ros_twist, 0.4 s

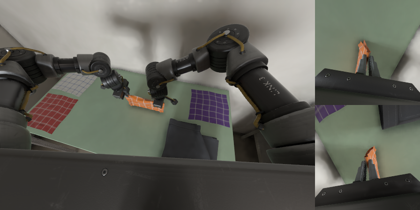R 498 2 943, 30 -7 -95, -93 20 -31, 9. L 546 224 943, 30 -7 -95, 93 -20 31, 9. Base. Head 3 58. Camera 119 3 1515, 53 3 -85, 5 -100 0

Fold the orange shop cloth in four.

right_twist: {linear: {x: -0.056, y: 0.014, z: -0.046}, angular: {x: 0.00, y: -0.02, z: 0.00}}
right_gripper: {position: 0.005}
left_twist: {linear: {x: -0.055, y: 0.010, z: -0.046}, angular: {x: 0.00, y: -0.02, z: 0.00}}
left_gripper: {position: 0.005}
cmd_vel: {linear: {x: 0.000, y: 0.000}, angular: {z: 0.000}}
head: {pan: 0.00, tilt: 0.00}
